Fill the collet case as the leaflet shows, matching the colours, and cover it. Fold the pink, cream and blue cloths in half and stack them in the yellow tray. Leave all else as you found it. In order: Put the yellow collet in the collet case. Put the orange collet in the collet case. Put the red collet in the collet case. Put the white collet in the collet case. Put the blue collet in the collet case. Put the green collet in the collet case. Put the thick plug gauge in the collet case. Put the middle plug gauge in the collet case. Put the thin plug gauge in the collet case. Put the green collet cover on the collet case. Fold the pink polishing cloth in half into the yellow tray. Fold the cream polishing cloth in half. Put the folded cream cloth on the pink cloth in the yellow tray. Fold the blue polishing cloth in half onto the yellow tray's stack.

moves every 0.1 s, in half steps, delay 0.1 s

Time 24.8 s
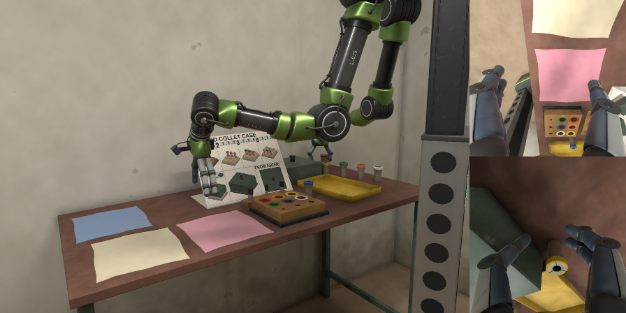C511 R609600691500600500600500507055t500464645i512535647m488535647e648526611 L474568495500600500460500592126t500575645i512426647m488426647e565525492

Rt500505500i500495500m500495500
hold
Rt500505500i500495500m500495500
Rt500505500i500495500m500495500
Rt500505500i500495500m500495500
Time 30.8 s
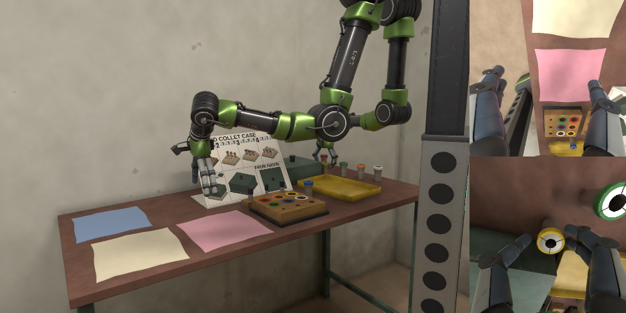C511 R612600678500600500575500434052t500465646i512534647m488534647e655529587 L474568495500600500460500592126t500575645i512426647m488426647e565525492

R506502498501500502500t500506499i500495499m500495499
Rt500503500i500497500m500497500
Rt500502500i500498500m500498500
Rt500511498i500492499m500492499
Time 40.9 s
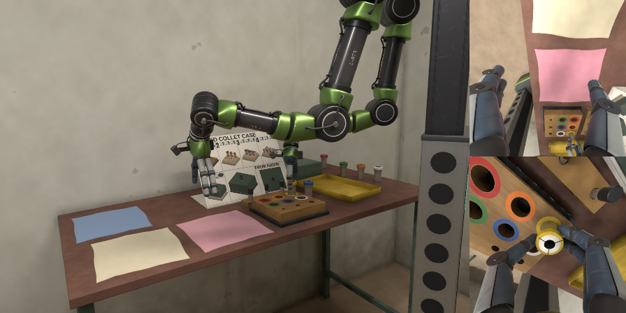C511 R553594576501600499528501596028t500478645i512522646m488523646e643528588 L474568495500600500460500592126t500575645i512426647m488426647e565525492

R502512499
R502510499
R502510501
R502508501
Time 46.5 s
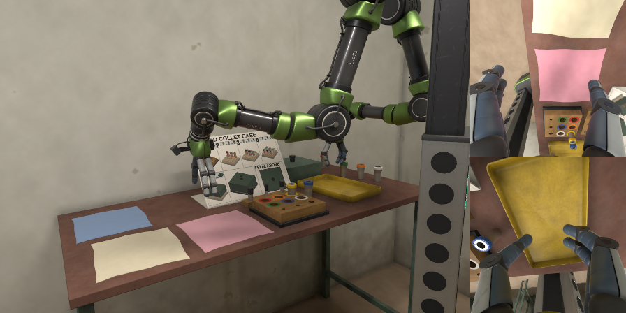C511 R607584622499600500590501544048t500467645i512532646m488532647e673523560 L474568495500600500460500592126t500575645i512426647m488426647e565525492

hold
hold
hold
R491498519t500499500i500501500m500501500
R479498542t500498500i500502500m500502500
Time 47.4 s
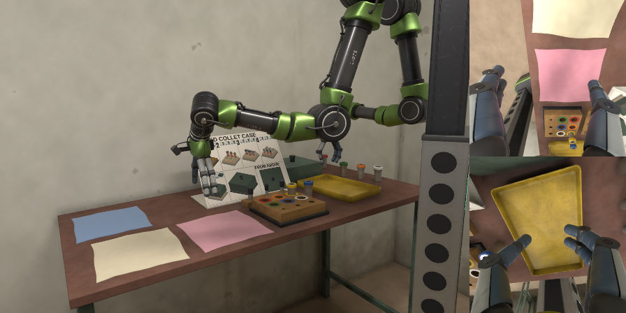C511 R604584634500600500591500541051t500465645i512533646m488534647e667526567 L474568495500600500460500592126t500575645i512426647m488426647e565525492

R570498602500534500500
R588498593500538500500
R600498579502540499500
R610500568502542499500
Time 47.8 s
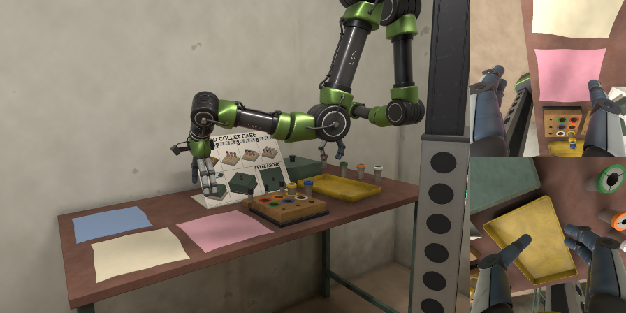C511 R614584651500600499597501524051t500465645i512534646m488534647e660528573 L474568495500600500460500592126t500575645i512426647m488426647e565525492

R619500548501544498500
R624500532501544498500
R629500514501544498500
R628504502501540498500
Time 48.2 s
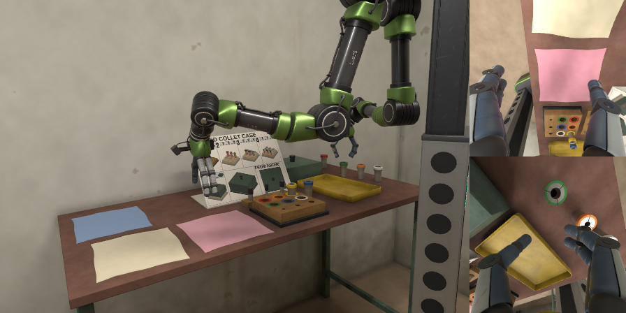C511 R633584659499600500600501500052t500465645i512534646m488534647e656528573 L474568495500600500460500592126t500575645i512426647m488426647e565525492

R605526496499532498500
R578550496499524498500
R545562497
R522560498
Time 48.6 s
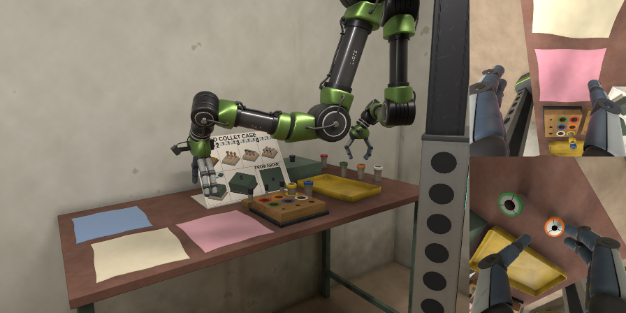C511 R649589659499600500598501483052t500465645i512534646m488534647e652528571 L474568495500600500460500592126t500575645i512426647m488426647e565525492

R510550499
R504540499
R504532499
R501526498
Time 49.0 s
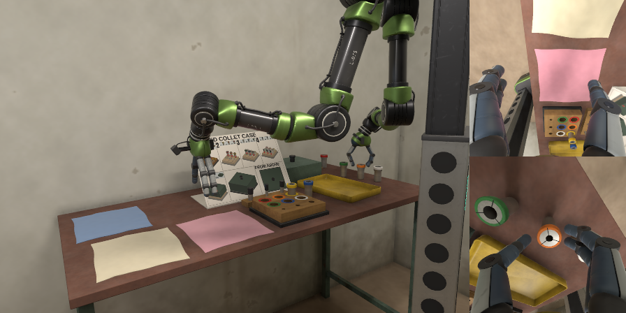C511 R650597659500600499598500481052t500465645i512534646m488534647e652528572 L474568495500600500460500592126t500575645i512426647m488426647e565525492

R502520499
R502516499
hold
hold
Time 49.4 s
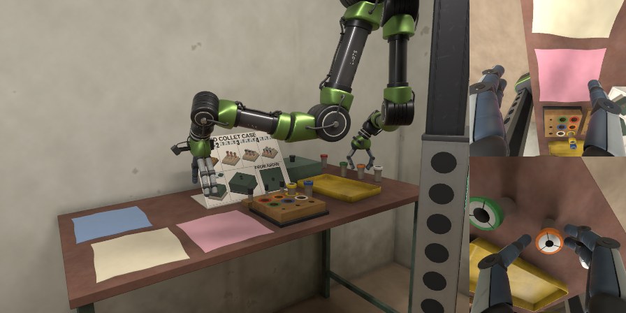C511 R650600659500600500598500481052t500465645i512534646m488534647e652528573 L474568495500600500460500592126t500575645i512426647m488426647e565525492

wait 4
R501500498
hold
hold
hold
Rt500502500i500499500m500498500
Rt500511498i500492499m500491498
Rt500503499i500498500m500497499
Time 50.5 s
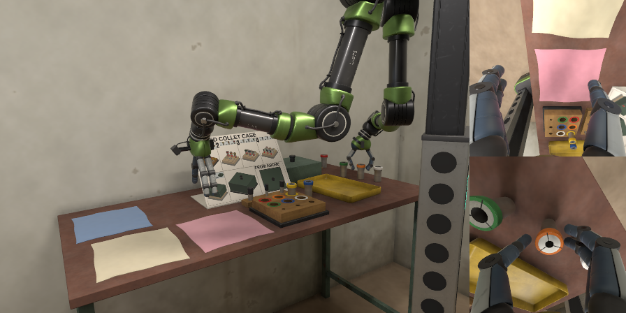C511 R650601659500600500598500481050t500466645i512533646m488533647e652528572 L474568495500600500460500592126t500575645i512426647m488426647e565525492

Rt500513497i500490498m500490498
Rt500501501i500498501m500498501
Rt500504500i500497500m500497500
Rt500510498i500492499m500492499
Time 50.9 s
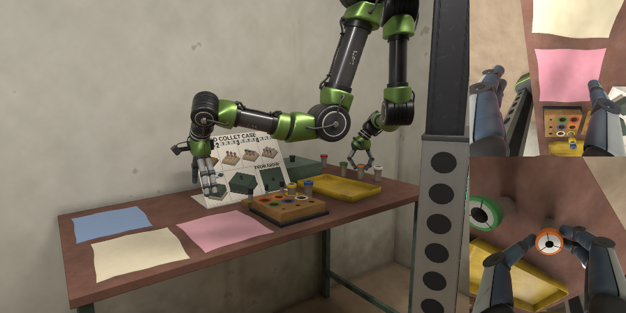C511 R650601659500600500598500481034t500475644i512526646m488526646e652528572 L474568495500600500460500592126t500575645i512426647m488426647e565525492

Rt500498501i500500501m500501501
Rt500497502m500501501
Rt500506499i500496499m500494499
Rt500519494i500486496m500485496
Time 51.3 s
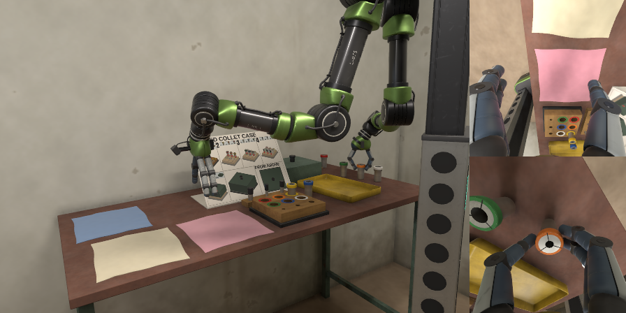C511 R650601659500600500598500481034t500474645i512526647m488525647e652528572 L474568495500600500460500592126t500575645i512426647m488426647e565525492

Rt500521492i500483495m500483495
Rt500521491i500483495m500482494
Rt500519492
Rt500517494i500485496m500484495
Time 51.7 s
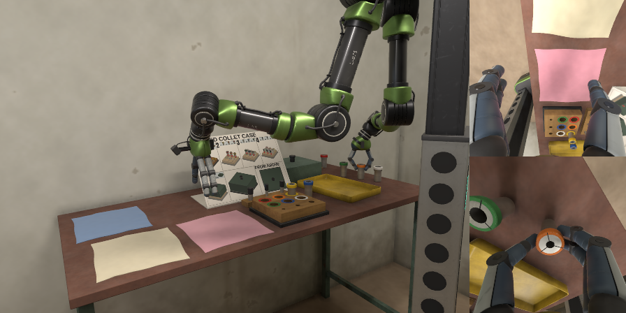C511 R650601659500600500598500481026t500480644i512523646m488522646e652528572 L474568495500600500460500592126t500575645i512426647m488426647e565525492

Rt500515495i500486496m500486496
Rt500514495i500487496
Rt500513495i500488496m500487496
Rt500513496i500489497m500488496
Rt500512496
Ri500490497m500489496
Rt500511496m500489497
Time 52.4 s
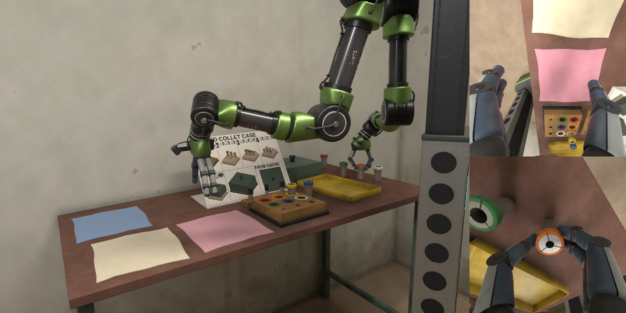C511 R650601659500600500598500481027t500479644i512522646m488522646e652528572 L474568495500600500460500592126t500575645i512426647m488426647e565525492

Rm500490497
Rt500511497
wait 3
R502490499t500511497i500491498
R502482499
R502470499t500510497i500492498m500491498
R502456499t500509497m500492498
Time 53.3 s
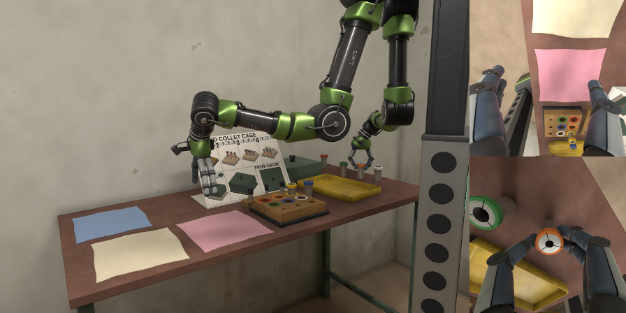C511 R650600659500600500598500481027t500478645i512522646m488522646e652528572 L474568495500600500460500592126t500575645i512426647m488426647e565525492

R502426499t500508497i500493498
R500400500t500507498i500494498m500493498
R492384500m500494498
R478388504500496500500t500507498i500495498
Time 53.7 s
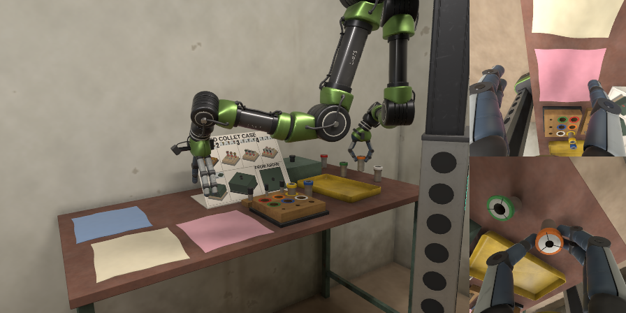C511 R650588659500600500598500481028t500478645i512523646m488522647e651528571 L474568495500600500460500592126t500575645i512426647m488426647e565525492

R448416509500486500500
R418450518500478500500
R394476521501472502500t500508498i500494499m500493498
R383490522501470502500i500493499m500492498
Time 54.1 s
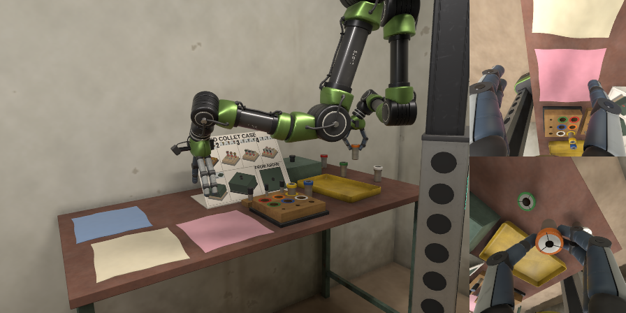C511 R641575661501600500599499489028t500478645i512523646m488523646e653528572 L474568495500600500460500592126t500575645i512426647m488426647e565525492

R380496510499466502500t500509497i500493498
R380496498499464502500t500508498
R381498477501462502500
R386496459501462502500t500506498i500495498m500494498
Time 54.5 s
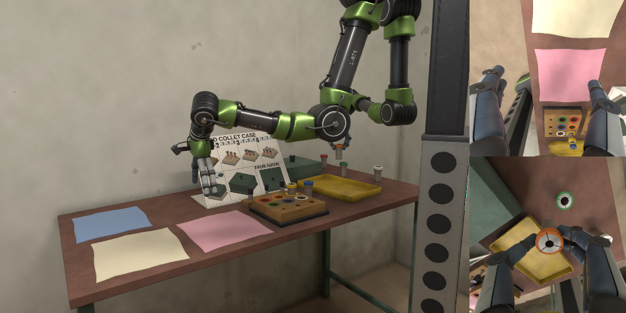C511 R622575662501600500600499507027t500478645i512523646m488522647e656529579 L474568496500600500460500592126t500575645i512426647m488426647e565525492

R393498442501460502500i500496499m500495498
R400496429499460502500t500505498
R407498419499460502500
R412498413499462502500t500507498i500494498m500494498
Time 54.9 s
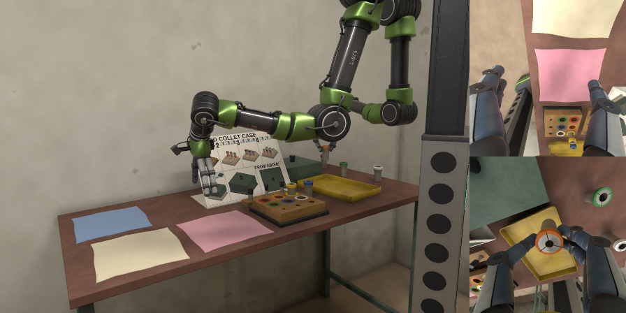C511 R604575653501600500596499529028t500478645i512523646m488523646e657529581 L474568495500600500460500592126t500575645i512426647m488426647e565525492

R417498408501464502500t500509497i500493498m500493498
R420498405501464502500t500510497i500492498m500492498
R422496404499464502500
R423496402499464502500
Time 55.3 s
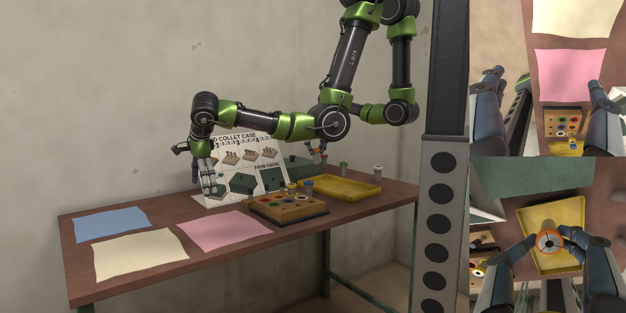C511 R590575639501600501588499548027t500478645i512523646m488522646e660529580 L474568495500600500460500592126t500575645i512426647m488426647e565525492

R425498401499466502500
R427498401498466501500
R429498400498468501500t500508498i500493498m500493498
R429498400498468501500i500494498
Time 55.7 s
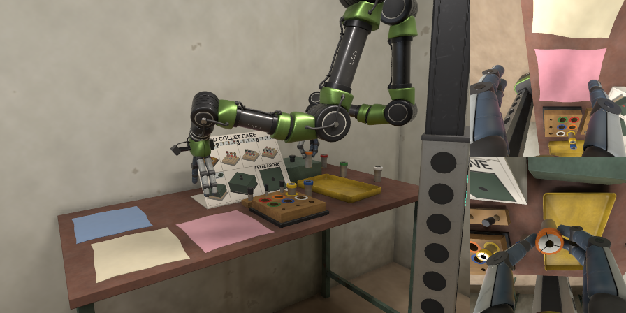C511 R578575623501600501577499564027t500478645i512523646m488522646e660529582 L474568495500600500460500592126t500575645i512426647m488426647e565525492

R430498398499468502500t500507498
R430498398499468502500m500494498
R430496398499468502500
R430496398498468501500t500506498
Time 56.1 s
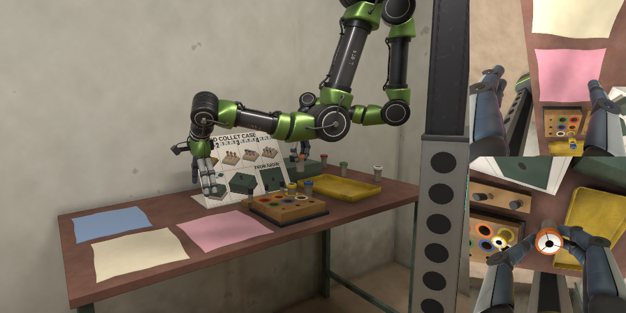C511 R566575607500600501564499576028t500478645i512523646m488522646e657529586 L474568495500600500460500592126t500575645i512426647m488426647e565525492

R430496398498468501500i500495498
R430496398498468501500
R430496398499468502500
R430496398499468502500t500509497i500494498m500493498
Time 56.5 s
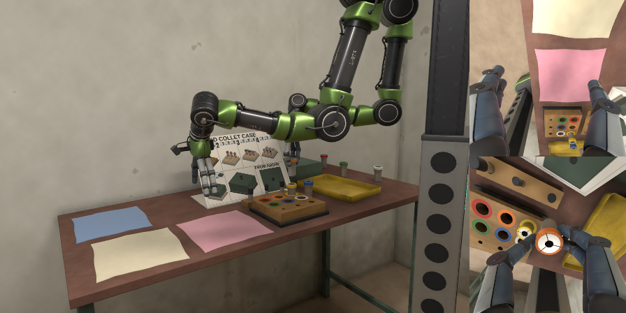C511 R554575591501600501550499587028t500478645i512523646m488522646e648529588 L474568495500600500460500592126t500575645i512426647m488426647e565525492

R430496398499470502500i500493498
R433500401498470501500
R445520418498476501500t500509497m500492498
R462540442498482501500
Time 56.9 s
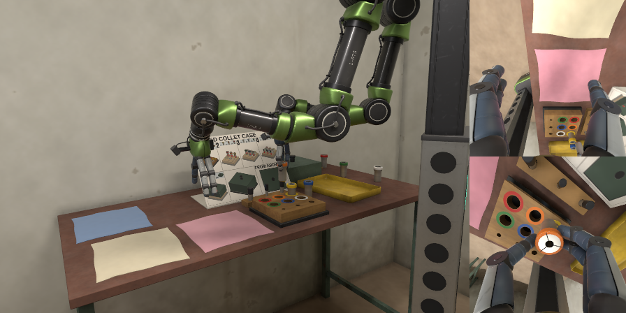C511 R543576574500600500534499594027t500478645i512523646m488522646e636527588 L474568495500600500460500592126t500575645i512426647m488426647e565525492

R480552468i500492498
R494548485
R501532496
hold
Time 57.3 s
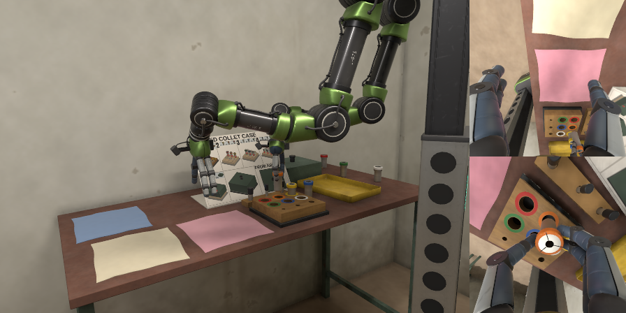C511 R539584569501600500529500596027t500478645i512523646m488522646e630526587 L473568495500600500460500592126t500575645i512426647m488426647e565525492

hold
hold
hold
R502498501t500508498i500493499m500493498
R502502501
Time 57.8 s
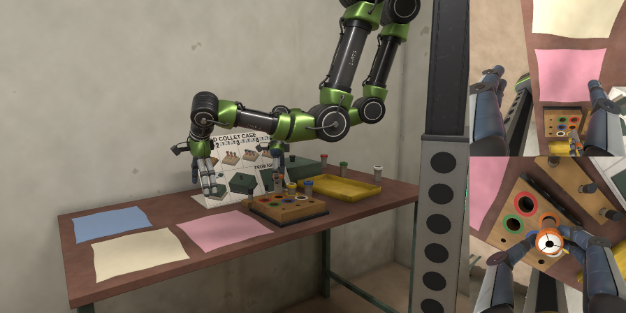C511 R539585568500600500529500596027t500478645i512523646m488522646e630526587 L474568495500600500460500592126t500575645i512426647m488426647e565525492

R505506503
R505508503i500494498
R505510503t500506498i500495498m500494498
R504510501t500505498i500496498m500495498
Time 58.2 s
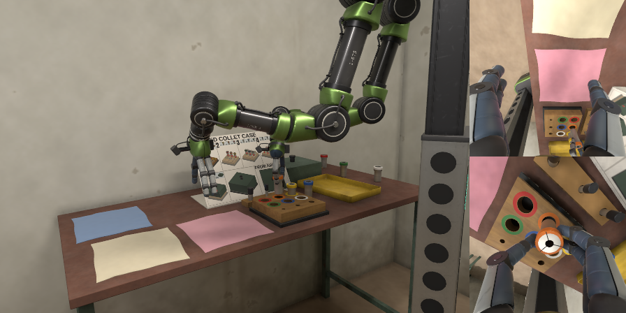C511 R539586569500600500529500596027t500478645i512523647m488522646e630526587 L474568495500600500460500592126t500575645i512426647m488426647e565525492

R502512501t500505499m500496499
R502512499
R502512499t500508497i500494498m500493498
R502510499t500509497i500493498
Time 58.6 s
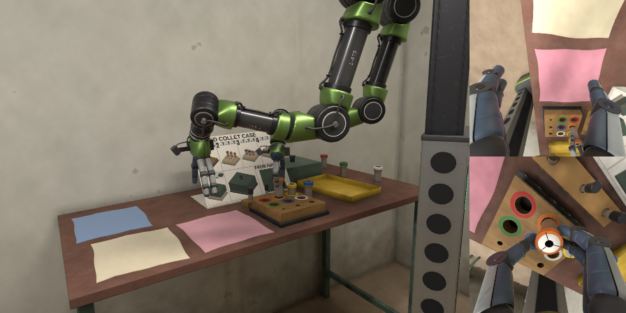C511 R539589569500600500529500596028t500477645i512523646m488522646e630526587 L474568495500600500460500592126t500575645i512426647m488426647e565525492

R504510501
R502510501m500492498
R502510501
R502512501
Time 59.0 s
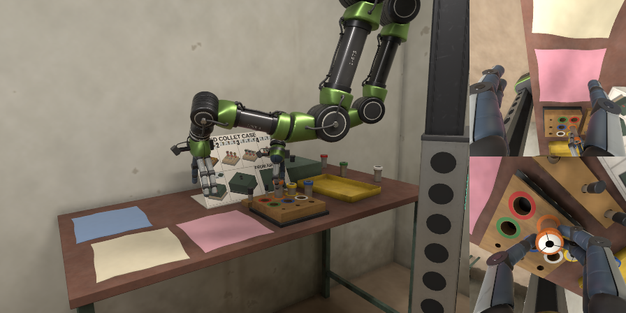C511 R539591569500600500529500596027t500478645i512523646m488522646e630526587 L474568495500600500460500592126t500575645i512426647m488426647e565525492

R504512501
R504512499
R502510499
R502510499m500493498
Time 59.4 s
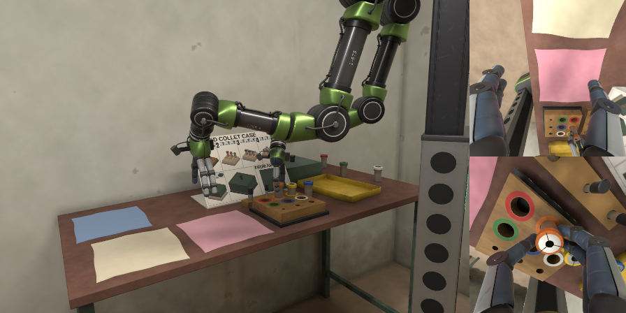C511 R539594569500600500529500596027t500478645i512523646m488522646e630526587 L474568495500600500460500592126t500575645i512426647m488426647e565525492

R502510501
R502510501
R502508501t500507498
R502506499
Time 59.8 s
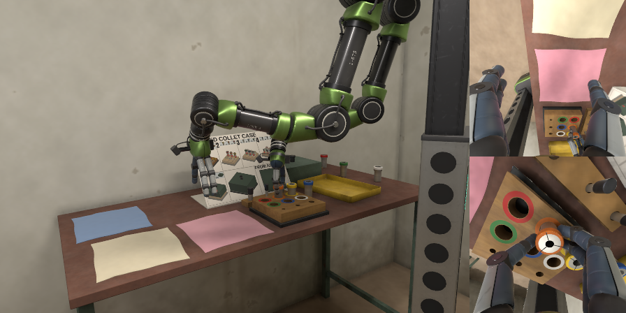C511 R539596569500600500529500596027t500478645i512523646m488522646e629526587 L474568495500600500460500592126t500575645i512426647m488426647e565525492

R502506499
R502506499
R504508501
R504508501
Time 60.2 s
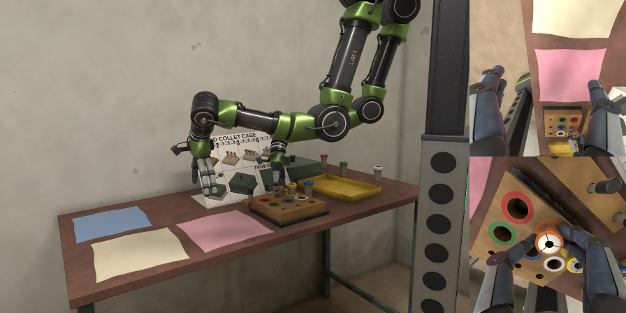C511 R539598569500600500529500596027t500478645i512522646m488522646e629525587 L474568495500600500460500592126t500575645i512426647m488426647e565525492

hold
Ri500496499
Rt500506499i500497500m500496499
R502496501t500504499i500498500
hold
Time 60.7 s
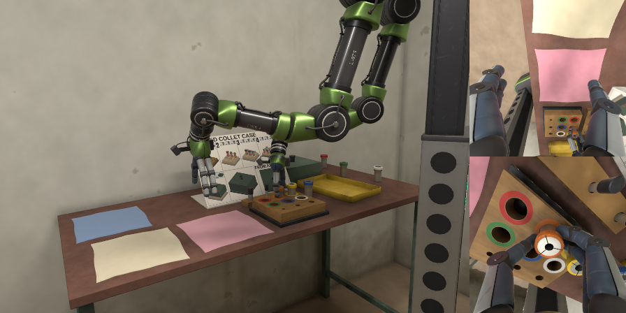C511 R539598569500600500529500596025t500479645i512521646m488521646e629525587 L474568495500600500460500592126t500575645i512426647m488426647e565525492

hold
hold
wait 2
R502500499t500504499m500497499
Rt500501500i500499500m500499500
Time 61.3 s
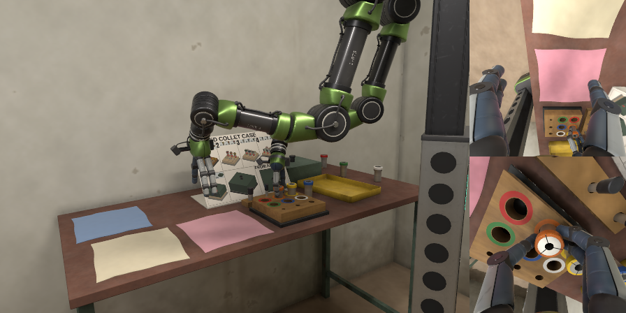C511 R539598569500600500529500596025t500479645i512521646m488521646e629525587 L474568495500600500460500592126t500575645i512426647m488426647e565525492

Rt500499500i500501500m500501500
Rt500498500i500502500m500502500
Rt500497500i500504500m500503500
Rt500496500i500505500m500504500
Rt500493500i500507500m500507500
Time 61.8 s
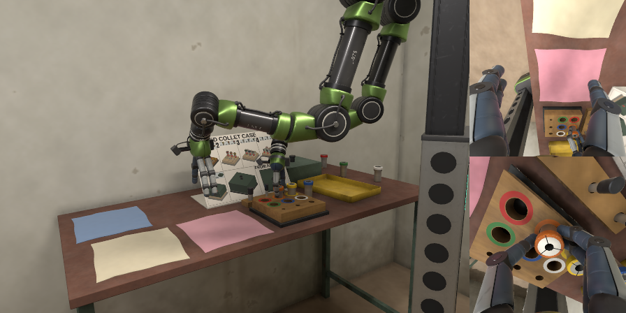C511 R539599569500600500529500596029t500477645i512523646m488523646e629525587 L474568495500600500460500592126t500575645i512426647m488426647e565525492

Rt500493500
R504498501
hold
hold
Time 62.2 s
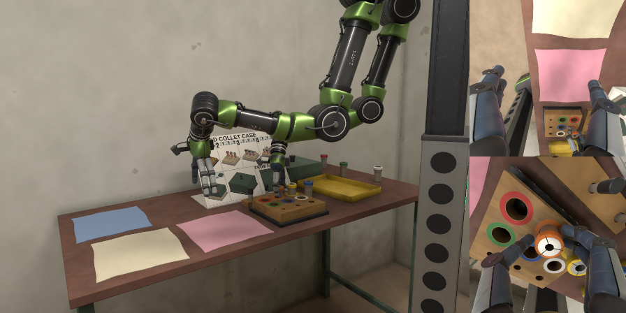C511 R539598569500600500529500596043t500469645i512530646m488530646e629525587 L474568495500600500460500592126t500575645i512426647m488426647e565525492

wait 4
R502500501
hold
hold
hold
R504476501
R505452503
R509422508
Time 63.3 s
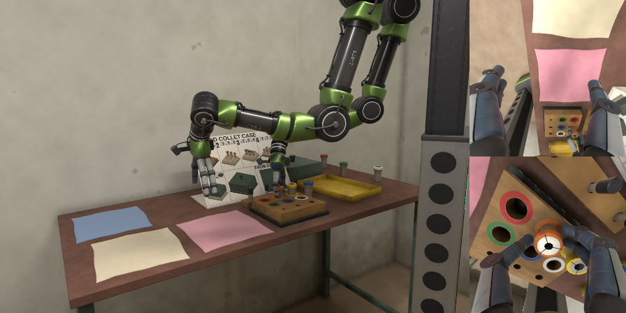C511 R539597569500600500529500596044t500469645i512530646m488530646e629525587 L474568495500600500460500592126t500575645i512426647m488426647e565525492

R518406520501506502500
R539422547502516499500
R559452572502524499500t500499500i500501500m500501500
R573478591500530500500
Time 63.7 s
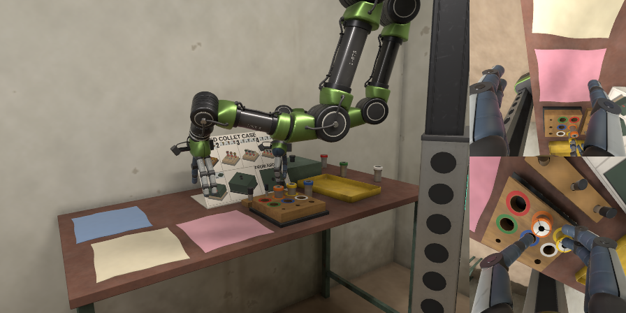C511 R542584573499600500533500594044t500469645i512530646m488530646e634527587 L474568495500600500460500592126t500575645i512426647m488426647e565525492

R579490600500534500500
R581494603500536500500
R581496603502536499500i500501500
R581498603501536498500
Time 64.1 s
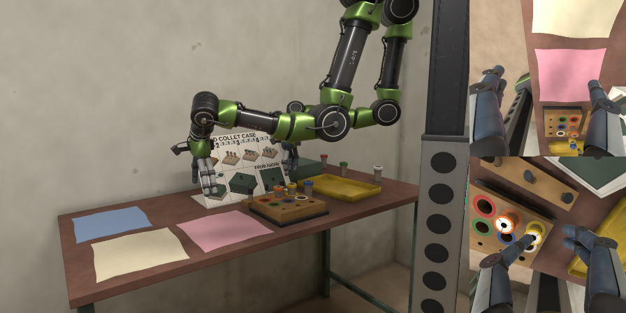C511 R554582589499600500550501587046t500468645i512531646m488531646e647529588 L474568495500600500460500592126t500575645i512426647m488426647e565525492

R582498601501534498500
R582498601502534499500
R582498601502534499500m500501500
R581498603502536499500
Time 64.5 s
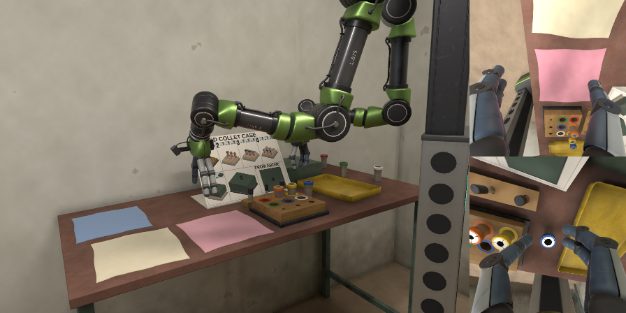C511 R567582606500600500566500575046t500468645i512531646m488531646e657529586 L474568495500600500460500592126t500575645i512426647m488426647e565525492

R579498604502538499500
R579498604502538499500
R579498604502538499500
R579496606502538499500
